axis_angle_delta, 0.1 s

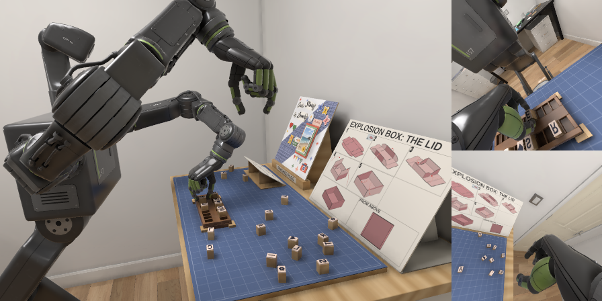R 486 -244 376, -1 0 -100, 94 -34 -1, 21, tips 15 22 124, 16 72 125, 6 44 74, -10 40 66, -22 39 60. L 358 79 61, -2 0 -100, 99 15 -2, 11, tips 15 -29 124, 15 -65 125, 7 -45 62, -10 -43 56, -22 -42 51. Base. Camera 386 -859 456, 6 96 -26, 99 -8 -7

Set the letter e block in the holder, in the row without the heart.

right position: 0.0 0.0 0.0; gripper: 2.1; thumb: 0.0 0.0 0.0; index: 0.0 0.0 0.0; middle: 0.0 0.0 0.0; ring: 0.0 0.0 0.0; little: 0.0 0.0 0.0
left position: 0.3 1.1 1.6; rotation: 0.04 0.04 1.00 1.5; gripper: 2.0; thumb: 0.0 0.8 0.0; index: 0.0 -0.8 0.0; middle: 0.0 0.1 0.5; ring: 0.0 0.0 0.3; little: 0.1 0.1 0.1
